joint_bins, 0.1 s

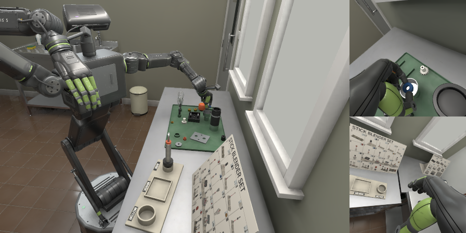R joints 2 137 28 116 120 -62 44, 392 -243 443, 0 0 -100, 100 0 0, 96, tips 15 -12 123, 21 106 124, 4 106 125, -13 107 122, -28 104 102. L joints 78 78 -91 105 51 -97 136, 412 524 113, 18 4 -98, 24 -97 0, 8, tips 18 -30 106, 18 -63 108, 6 -44 67, -10 -41 60, -21 -40 54. Torso joints 445. Base. Camera 953 -516 721, -53 68 -51, 78 63 3

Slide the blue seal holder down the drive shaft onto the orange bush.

128 128 128 128 128 128 128 255 128 128 128 128 128 128 128 128 128 128 128 128 128 128 128 129 124 131 138 128 122 127 15 128 128 128 128 128 128 128 128 128 128 128 128 128 128 128 128 128 128 128
